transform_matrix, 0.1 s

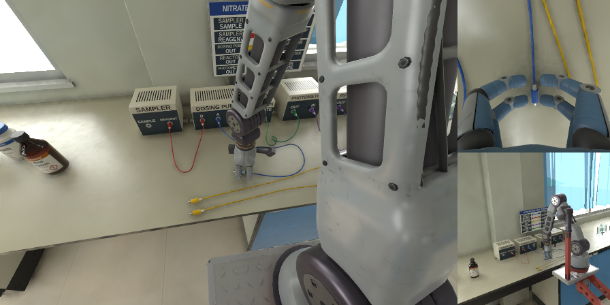R 660 64 17, 4 -7 -100, -95 31 -6, 18, tips 18 -18 130, 18 17 130, -18 17 130, -18 -17 130. Base. Head -9 49. Camera 304 178 538, 65 -10 -75, -15 -99 0
matrix: -0.313 -0.949 0.042 0.660 -0.948 0.310 -0.073 0.064 0.056 -0.063 -0.996 0.017; gripper: 0.018; thumb: 0.018 -0.018 0.130; index: 0.018 0.017 0.130; middle: -0.018 0.017 0.130; ring: -0.018 -0.017 0.130
base: 0.000 0.000 0.000
head: -0.151 0.850

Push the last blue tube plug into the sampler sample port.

matrix: -0.315 -0.948 0.049 0.659 -0.947 0.311 -0.077 0.062 0.058 -0.070 -0.996 0.004; gripper: 0.013; thumb: 0.018 -0.013 0.131; index: 0.018 0.014 0.131; middle: -0.018 0.013 0.131; ring: -0.018 -0.014 0.131
head: -0.152 0.850
